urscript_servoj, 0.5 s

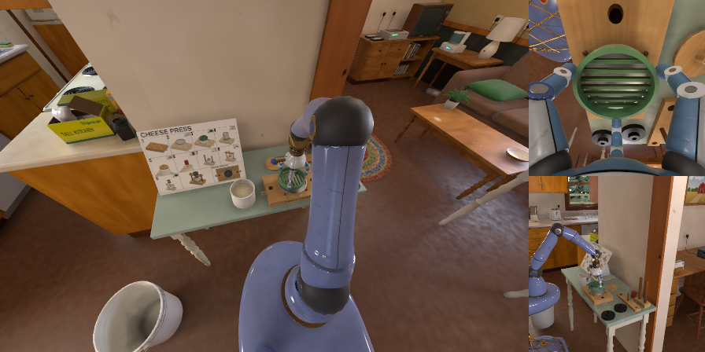R joints 7 26 -2 107 1 47 16, 502 -66 98, 1 0 -100, 90 -43 1, 118, tips 0 -68 147, 57 33 147, -58 33 147. Torso joints 458. Base. Camera 16 139 717, 63 -10 -77, -16 -99 0
servoj([0.1216, 0.4616, -0.0346, 1.8588, 0.0217, 0.8126, 0.2739])
rq_move(43)
set_thumb([0.000, -0.068, 0.147])
set_index([0.057, 0.033, 0.147])
set_middle([-0.058, 0.033, 0.147])
set_torso([0.458])
set_base([0.000, 0.000, 0.0000])

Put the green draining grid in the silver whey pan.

servoj([0.1341, 0.4808, -0.0389, 1.8646, 0.0203, 0.7848, 0.2601])
rq_move(70)
set_thumb([0.000, -0.052, 0.148])
set_index([0.037, 0.021, 0.148])
set_middle([-0.037, 0.020, 0.148])
